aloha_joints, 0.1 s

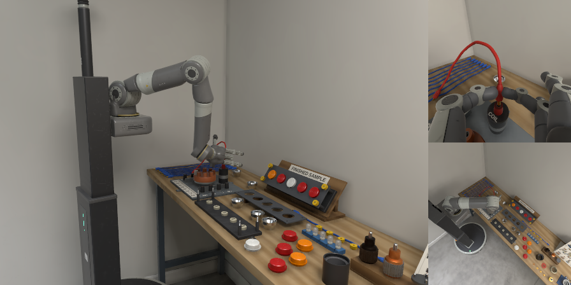R joints 62 69 20 122 88 65 -123, 568 -108 140, 84 44 -31, 46 -89 0, 6, tips 0 -15 158, 30 93 177, 0 14 160, -30 94 177. Torso joints 978. Base. Camera -526 -1517 558, 58 80 -18, 81 -59 1
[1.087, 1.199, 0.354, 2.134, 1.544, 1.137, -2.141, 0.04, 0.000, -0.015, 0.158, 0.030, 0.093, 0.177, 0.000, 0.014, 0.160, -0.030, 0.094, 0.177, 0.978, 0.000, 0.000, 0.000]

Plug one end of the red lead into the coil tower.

[1.100, 1.214, 0.362, 2.127, 1.539, 1.125, -2.144, 0.00, 0.000, -0.007, 0.153, 0.030, 0.092, 0.177, 0.000, -0.001, 0.152, -0.030, 0.094, 0.177, 0.979, 0.000, 0.000, 0.000]
